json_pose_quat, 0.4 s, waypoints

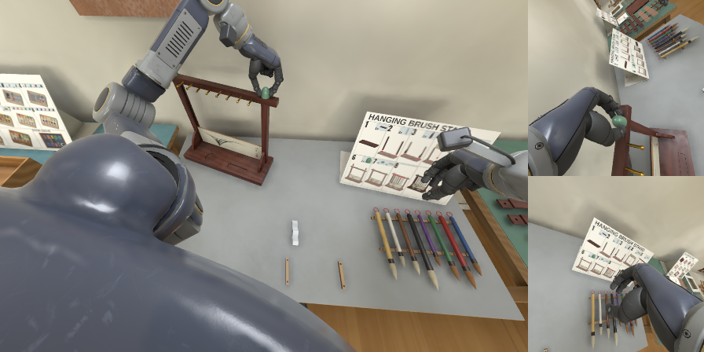R 443 -159 341, -1 0 -100, 100 0 -1, 28, tips 15 25 125, 24 68 126, 6 68 126, -10 40 66, -22 39 60. L 506 309 370, 0 0 -100, -67 74 0, 18, tips 16 -29 124, 23 -62 125, 6 -63 125, -10 -40 57, -21 -41 52. Base. Head 34 57. Camera 91 40 675, 45 30 -84, 55 -83 0
{"right": {"position": [0.443, -0.159, 0.341], "rotation": [0.003, -0.707, -0.708, 0.002], "gripper": 0.028, "thumb": [0.015, 0.025, 0.125], "index": [0.024, 0.068, 0.126], "middle": [0.006, 0.068, 0.126], "ring": [-0.010, 0.040, 0.066], "little": [-0.022, 0.039, 0.060]}, "left": {"position": [0.506, 0.309, 0.370], "rotation": [0.001, -0.358, 0.934, 0.001], "gripper": 0.018, "thumb": [0.016, -0.029, 0.124], "index": [0.023, -0.062, 0.125], "middle": [0.006, -0.063, 0.125], "ring": [-0.010, -0.040, 0.057], "little": [-0.021, -0.041, 0.052]}, "base": [0.000, 0.000, 0.000], "head": [0.585, 1.001]}

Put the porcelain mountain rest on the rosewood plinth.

{"right": {"position": [0.443, -0.159, 0.340], "rotation": [0.004, -0.707, -0.708, 0.001], "little": [-0.021, 0.039, 0.060]}, "left": {"rotation": [0.001, -0.214, 0.977, 0.000], "gripper": 0.021, "thumb": [0.016, -0.027, 0.124], "index": [0.024, -0.064, 0.125], "middle": [0.006, -0.065, 0.125], "ring": [-0.009, -0.040, 0.058], "little": [-0.021, -0.040, 0.053]}}
